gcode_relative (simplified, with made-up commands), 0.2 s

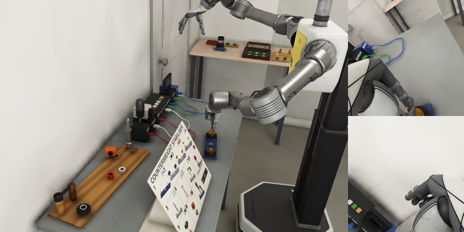R 649 -183 1264, 0 0 -100, 100 0 0, 104, tips 9 -10 133, 25 112 135, 7 113 135, -11 113 131. L 487 155 887, 0 0 -100, -24 97 0, 3, tips 16 -36 134, 17 -62 136, 7 -49 68, -11 -47 60. Base. Camera 497 1581 1703, 12 -87 -48, -99 -15 3

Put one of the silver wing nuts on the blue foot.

T2 G91 G1 X0.7 Y1.3 Z-0.4 A0.0 B0.0 C0.0 S0.0
